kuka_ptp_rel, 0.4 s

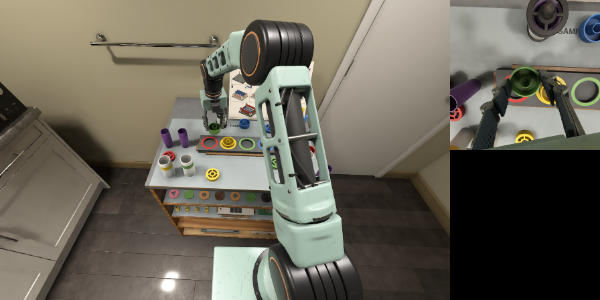R joints -11 46 11 78 -11 51 10, 618 196 112, 10 3 -99, 27 -96 0, 56. Torso joints 394. Base. Camera -4 136 686, 64 1 -77, 2 -100 0

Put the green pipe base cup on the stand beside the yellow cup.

PTP_REL {A1 9.60, A2 -6.44, A3 0.64, A4 12.33, A5 1.27, A6 -5.89, A7 -8.65}
GRIP(53.3)
